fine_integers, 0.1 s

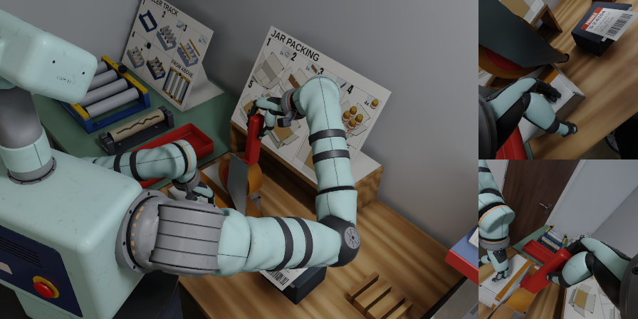R 458 -162 357, -14 28 -95, 45 87 19, 17, tips 12 24 105, 17 53 107, 4 54 106. L 336 -60 139, -32 14 -94, -85 39 35, 56, tips 13 -5 105, 18 -74 106, 4 -74 105. Base. Camera -361 -507 1084, 67 31 -68, 43 -90 0
45768,-16210,35676,-6583,-28397,-3680,1673,1212,2409,10463,1693,5258,10662,438,5427,10613,33620,-6045,13891,15747,-24516,-4377,5641,1287,-484,10463,1763,-7390,10597,356,-7380,10523,0,0,0

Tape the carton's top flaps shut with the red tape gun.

46064,-15624,35812,-6572,-28344,-3739,131,1603,5508,9158,1665,3574,10065,367,4508,10267,33763,-5292,13448,15707,-24446,-4579,5713,1264,-437,10465,1775,-7565,10523,357,-7352,10563,-111,-356,-4
